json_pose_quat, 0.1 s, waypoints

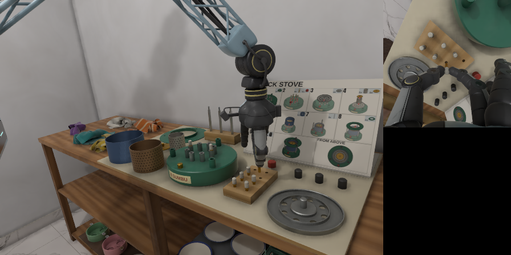R 788 -180 103, 0 0 -100, 61 79 0, 6, tips 0 -17 175, 30 112 167, 0 13 177, -30 112 167. Camera 294 -674 419, 47 83 -28, 85 -52 -12
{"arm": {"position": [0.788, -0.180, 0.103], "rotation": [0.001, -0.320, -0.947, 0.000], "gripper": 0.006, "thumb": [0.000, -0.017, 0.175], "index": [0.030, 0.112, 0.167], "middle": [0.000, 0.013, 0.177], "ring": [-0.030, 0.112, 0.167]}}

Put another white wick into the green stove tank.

{"arm": {"position": [0.760, -0.130, 0.146], "rotation": [-0.001, -0.391, -0.920, -0.005], "gripper": 0.000, "thumb": [0.000, -0.006, 0.171], "index": [0.030, 0.101, 0.174], "middle": [0.000, -0.005, 0.170], "ring": [-0.030, 0.101, 0.174]}}
